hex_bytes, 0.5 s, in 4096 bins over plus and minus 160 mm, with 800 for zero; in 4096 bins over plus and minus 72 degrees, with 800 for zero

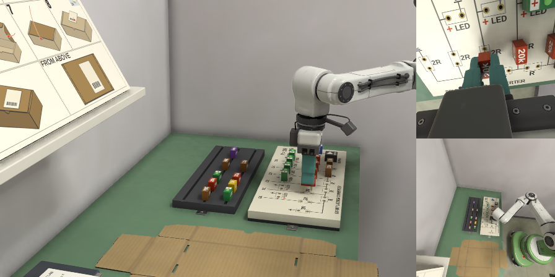R 236 489 1236, 0 100 0, 26 0 97, 15. Base. Camera 530, 0 30 95, 100 0 0

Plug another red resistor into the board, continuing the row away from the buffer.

7F97F994D800800800FFF800800800
